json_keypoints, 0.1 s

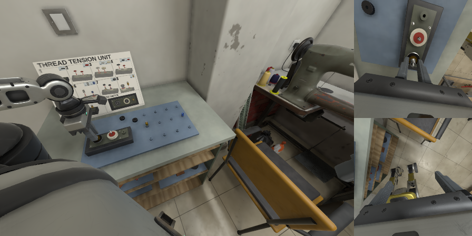R 282 -192 295, 0 0 -100, 0 -100 0, 110. L 192 463 87, 0 0 -100, -62 -78 1, 21. Base. Head 30 45. Camera 111 41 460, 61 35 -71, 50 -87 0
{"right": {"points": [282.3, -191.8, 415.3, 282.2, -126.8, 295.3, 282.2, -256.8, 295.4]}, "left": {"points": [192.9, 463.2, 206.6, 179.6, 446.5, 86.7, 205.3, 478.8, 86.5]}, "base": [0.0, 0.0, 0.000], "head": [0.521, 0.783]}

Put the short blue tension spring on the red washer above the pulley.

{"left": {"points": [192.8, 463.1, 214.1, 177.7, 444.1, 94.3, 207.1, 481.2, 94.0]}, "base": [0.0, 0.1, 0.000]}
